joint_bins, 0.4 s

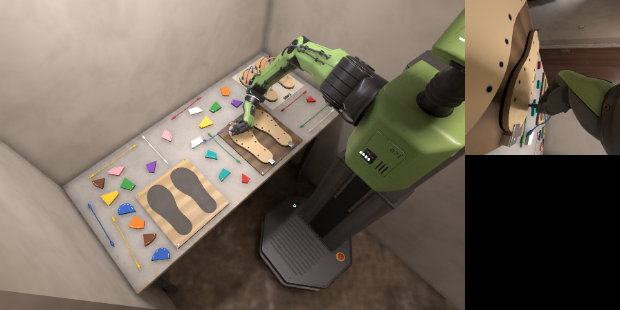R joints -49 49 55 66 -28, 147 -505 58, 77 -21 -60, 34 94 10, 0, tips 16 40 126, 17 55 126, 7 44 66, -10 42 59. Torso joints 846. Base. Camera 588 52 1105, -30 -39 -87, -80 60 1

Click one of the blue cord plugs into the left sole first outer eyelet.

115 142 149 104 154 0 128 128 128 128 128 128 128 128 128 128 128 128 128 128 128 128
